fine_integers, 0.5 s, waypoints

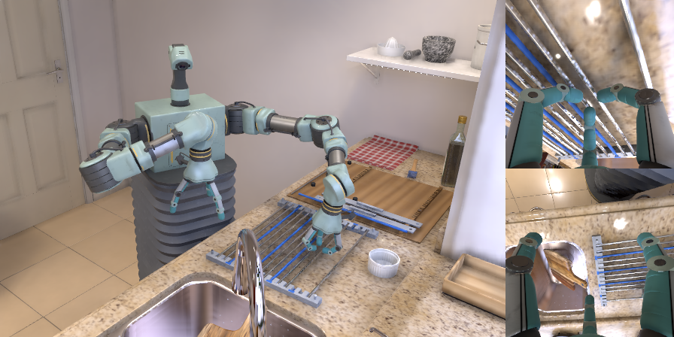R 429 -108 439, -1 0 -100, 22 97 0, 142, tips 0 -82 147, 71 41 147, -71 41 147. L 578 218 272, -16 -8 -98, 89 42 -18, 23, tips 0 20 133, 17 -9 132, -17 -10 133. Base. Camera 1557 -613 1128, -78 47 -42, 50 86 2
42858,-10779,43869,-3509,-31156,-14,14210,0,-8183,14668,7073,4083,14673,-7071,4081,14674,57799,21798,27213,-16353,-25678,2377,2305,0,1982,13257,1703,-947,13223,-1659,-981,13253,0,0,0

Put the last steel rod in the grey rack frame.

42804,-10783,43903,-3511,-31162,-4,14210,0,-8180,14669,7068,4080,14675,-7068,4079,14675,50667,29423,32213,-16423,-25760,2490,2272,0,1974,13257,1746,-972,13269,-1713,-998,13293,-16,39,0
